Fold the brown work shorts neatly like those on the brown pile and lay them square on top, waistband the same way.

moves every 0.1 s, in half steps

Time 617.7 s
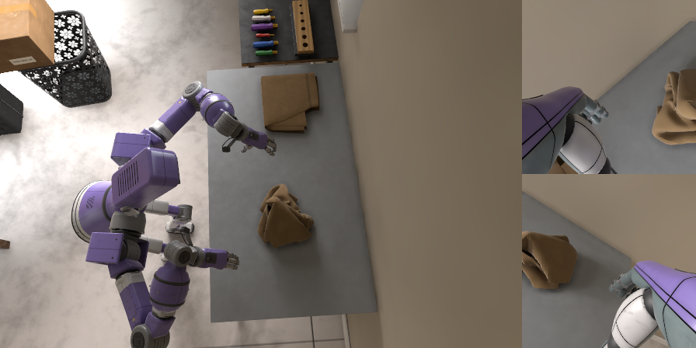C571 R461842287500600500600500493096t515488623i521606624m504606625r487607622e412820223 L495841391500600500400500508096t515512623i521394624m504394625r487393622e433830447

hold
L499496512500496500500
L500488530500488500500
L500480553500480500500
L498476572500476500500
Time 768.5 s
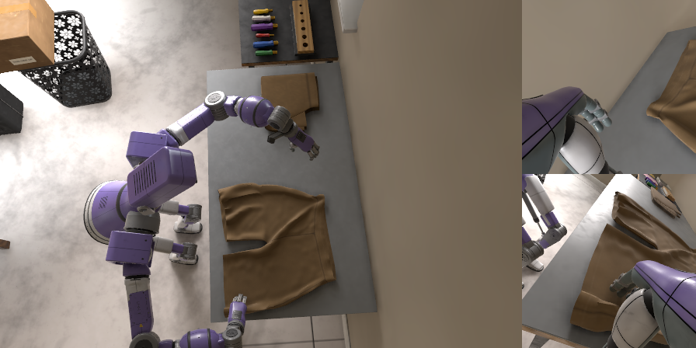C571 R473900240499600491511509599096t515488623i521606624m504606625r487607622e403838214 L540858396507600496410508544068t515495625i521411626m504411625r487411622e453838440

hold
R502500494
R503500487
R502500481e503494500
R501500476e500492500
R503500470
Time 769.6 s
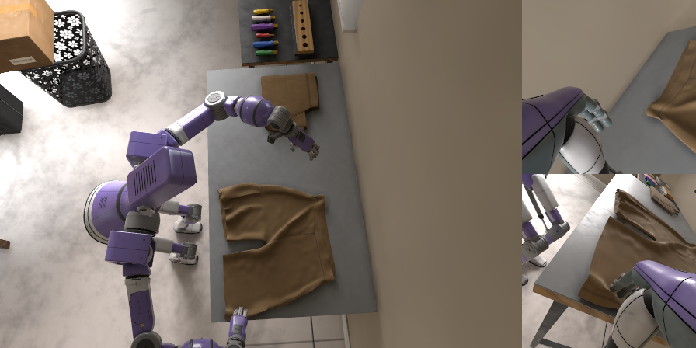C571 R474900227499600491511509599096t515488623i521606624m504606625r487607622e405837215 L540858396507600496410508544068t515495625i521411626m504411625r487411622e453838440

R504500465
R502500464
R502498468
R503498477
R504494488501500498500
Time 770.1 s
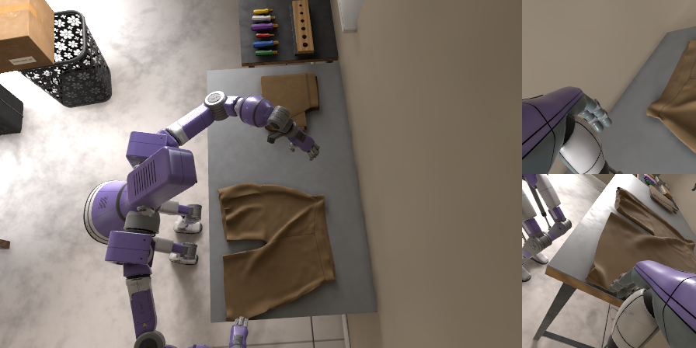C571 R474900218499600491511509599096t515488623i521606624m504606625r487607622e407838215 L540858396507600496410508544068t515495625i521411626m504411625r487411622e453838440

R505490496
R506484499501502498500
R506478499503502500500
R504472501
R504466501503502500500
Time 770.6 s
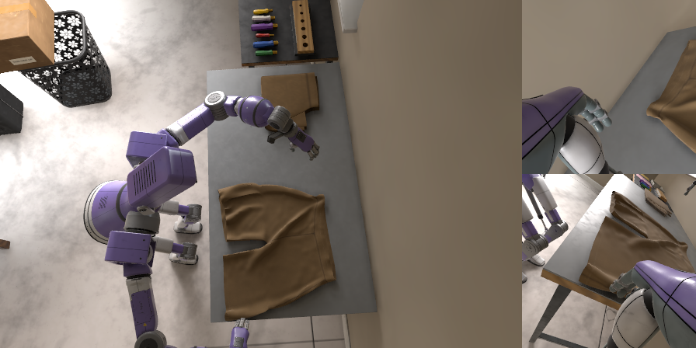C571 R476896218500600494512506599096t515488623i521606624m504606625r487607622e408837215 L540858396507600496410508544068t515495625i521411626m504411625r487411622e453838440

R504462501
R504458501503502500500
R506456502
R503460502502502501500
R503464502
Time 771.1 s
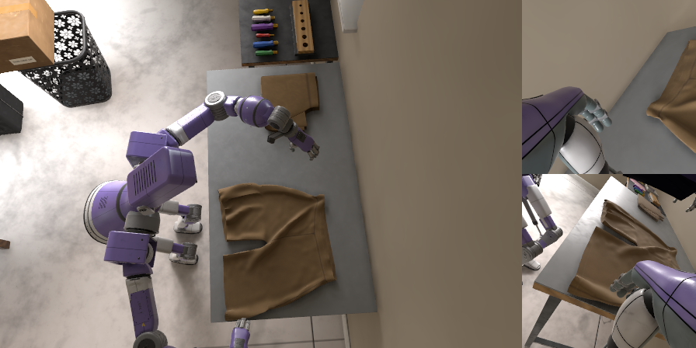C571 R477884218500600496513504599096t515488623i521606624m504606625r487607622e408835215 L540858396507600496410508544068t515495625i521411626m504411625r487411622e453838440

R502474501
R502486501503500500500
hold
R500500500500500500500
hold
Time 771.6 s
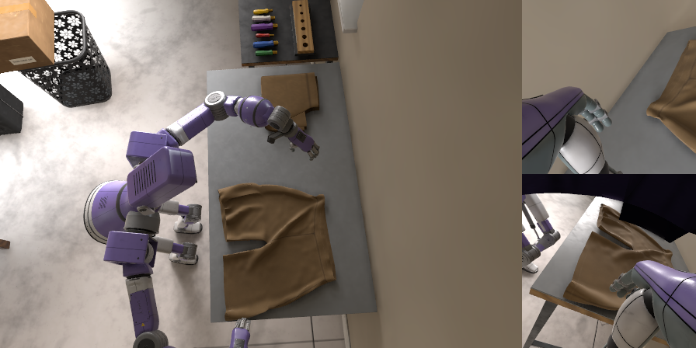C571 R477881219500600497514503599096t515488623i521606624m504606625r487607622e408835215 L540858396507600496410507544068t515495625i521411626m504411625r487411622e453838440

hold
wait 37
B501502499
B503507497
B505514494
B508521492
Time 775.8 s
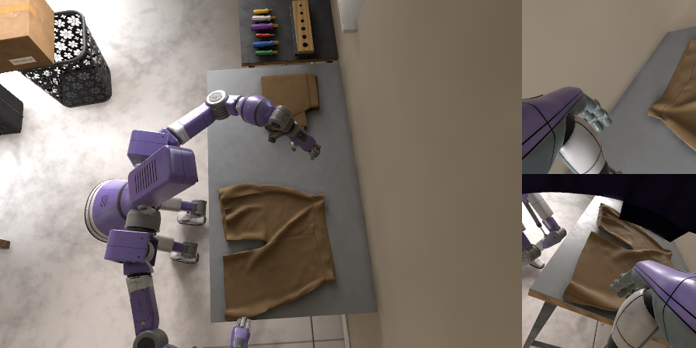C571 R477881220500600497515503599096t515488623i521606624m504606625r487607622e409835218 L541858397507600496411507544068t515495625i521411626m504411625r487411622e455838442

B510526490
B512531487
B513533486
B514534486
B513533487
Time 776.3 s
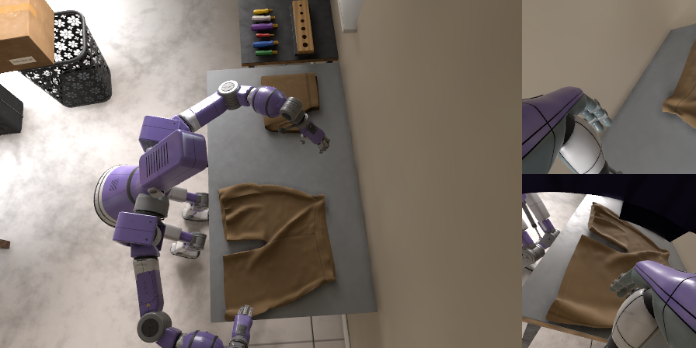C571 R480880231500600496519504598096t515488623i521606624m504606625r487607622e411835232 L552858405506600496413508548068t515495625i521411626m504411625r487411622e468838454

B512531487
B511527488
B509521491
B507516494
B504510496
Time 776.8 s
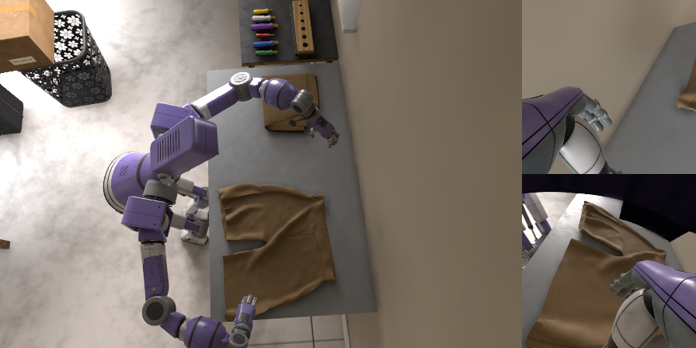C571 R482881240499600496523504597096t515488623i521606624m504606625r487607622e413835244 L561858411506600496415507552068t515495625i521411626m504411625r487411622e478838463

hold
hold
hold
hold
hold
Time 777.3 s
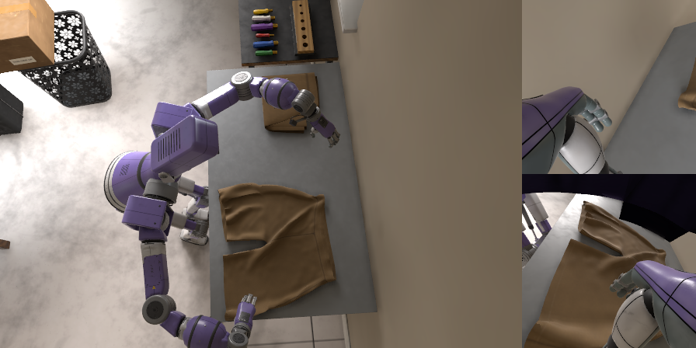C571 R482881241499600496523504597096t515488623i521606624m504606625r487607622e413835244 L561858411506600496415508552068t515495625i521411626m504411625r487411622e479838463

hold
hold
R500500503t500503501i500498501 Lt500501500i500499500r500501500
R499498517500498500500t500512502i500490501m500494500r500494500 L499500492500504500500t500496500i500505500m500506500r500506500
R496494535t500517501i500486501m500488500r500489500 L497500485500508500500t500490500i500511500m500512500r500512500
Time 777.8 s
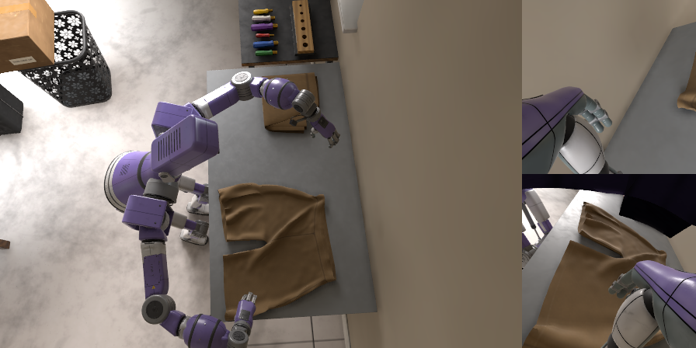C571 R482880243499600496522504597090t515495624i521598626m504602625r487603622e412835244 L561858410506600496416508554063t515493625i521414626m504415626r487415622e479838463

R493492552500496500500i500489500m500488500r500489500 L496502476502510501500m500512500r500511500
R493492565503494500500t500511500i500489500m500488500r500489500 L495504471502512501500t500491500i500504500m500505500r500505500
R491492577503494500500t500511500i500488500m500488500r500489500 L497504465502516501500t500498500i500504500m500503500r500503500
R491492584502494501500t500507500i500488500m500488500r500489500 L495506464502516501500t500497500m500501500
R489494590503492500500t500505500i500496500m500489500r500489500 L495508461500518500500t500498499m500502499
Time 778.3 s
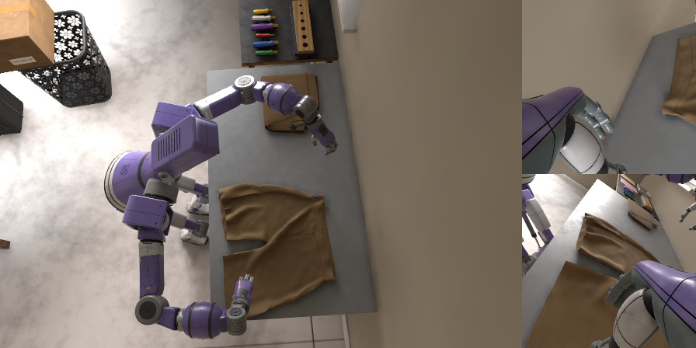C571 R479878263500600497517503598053t515513624i521579625m504582625r487584622e407834244 L560859402505600496424506564044t515484625i521424626m504424625r487424622e482838459

R489496590503492500500t500503500i500496500m500495500r500495500 L494512462500518500500t501486498i500508499m500504499
R488496587503492500500t500503500m500496500r500495500 L495512464502518501500t500499500i500501500m500499500
R490496588503492500500t500503500 L495514464502518501500i500498500m500499501
R488496587503494500500t500509499i500495499m500496499 L497516465502518501500
R489498590503494500500t500501500i500499500m500499500 L497518465502518501500
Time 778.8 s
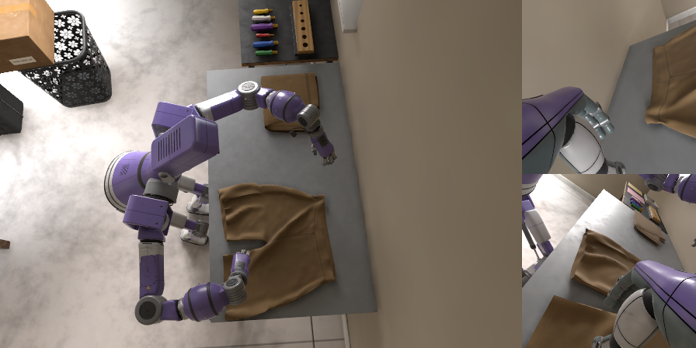C571 R476877287500600498511502599040t515520624i521574625m504575625r487577622e407835244 L558863392503600497436504576041t515481625i521425626m504425626r487424622e485840453

R490498588503492500500t500499500e522496501 L496518466502518501500
R490500588503492500500e526494502 L496520466500516500500
R488500587503494500500 L497520468500516500500
R487500586503494500500 L497522468502518501500
R487500589502492501500 L497522468502518501500
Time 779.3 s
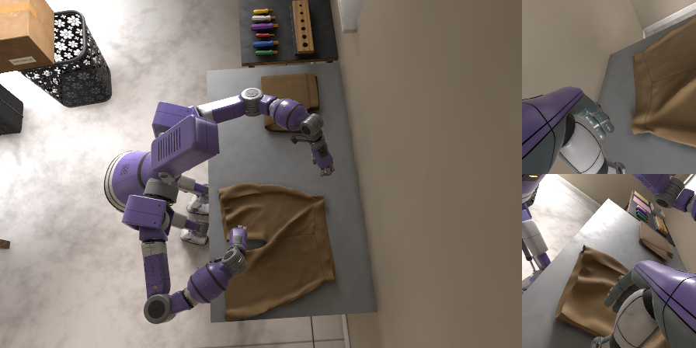C571 R473877310500600499504501600043t515517624i521576625m504576625r487577622e414834244 L557869383502600497449503586042t515482625i521424626m504425626r487424622e488842447

R488502591502494501500 L497526468503518500500
R487502599503496500500 L496526469503518500500
R485504602503496500500e565498520 L496526469502518501500
R485506602500494500500 L498526470502518501500e508502473
R485508602500494500500 L499528469502518501500
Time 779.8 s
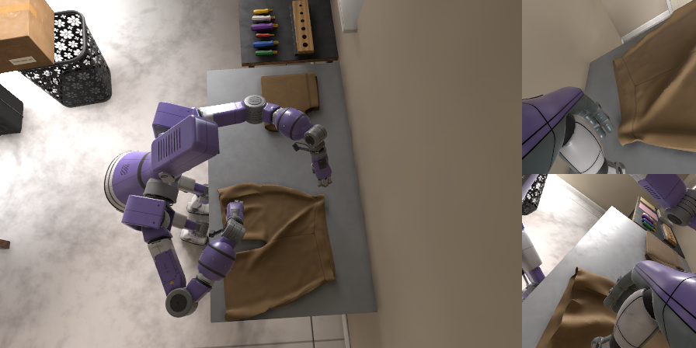C571 R469878337500600499499501600043t515517624i521576625m504576625r487577622e432834250 L557876375501600499464501593042t515482625i521424626m504425626r487424622e491845439

R484510599501496498500 L499526472500518500500
R484512593503496500500 L498530473502516501500
R486514590503496500500 L498528470502516501500
R489516580501496498500 L499528472500518500500
R489520573501496498500e560504554 L499534472500518500500
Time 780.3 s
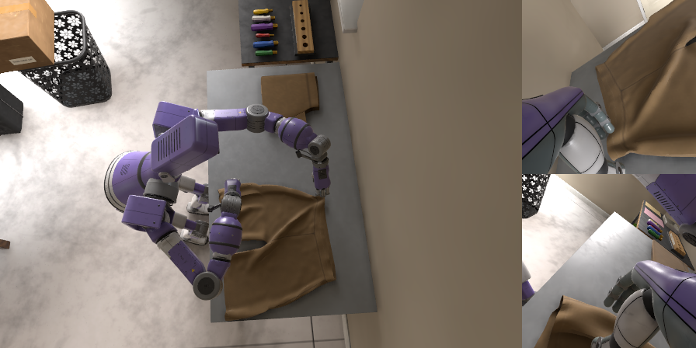C571 R466881359500600500495500600043t515517624i521576625m504576625r487577622e453836263 L556883368500600500478500598042t515482625i521424626m504425626r487424622e493846430

R494524561500496500500e549506548 L500538474500516500500
R496534548500494500500e538514542 L500540477500514500500
R497544533500494500500 L503538480501512498500
R499548522503494500500 L502532484501510498500
R499542514 L501524488500508500500
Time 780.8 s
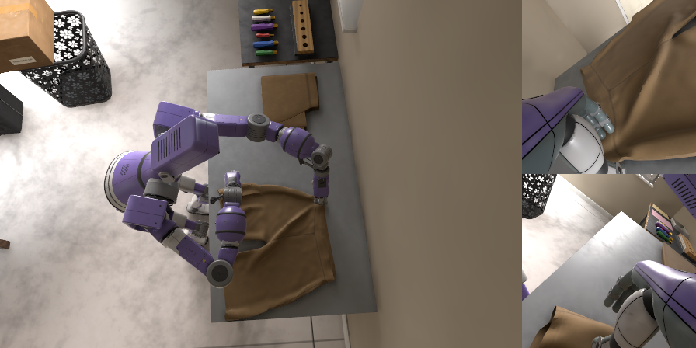C571 R464892371500600500490500600043t515517624i521576625m504576625r487577622e462840273 L556893362500600500492500600042t515482625i521424626m504425626r487424622e493849421

R500526507501498498500 L500514493
R499508502
hold
hold
R502502501500498500500 L502504501
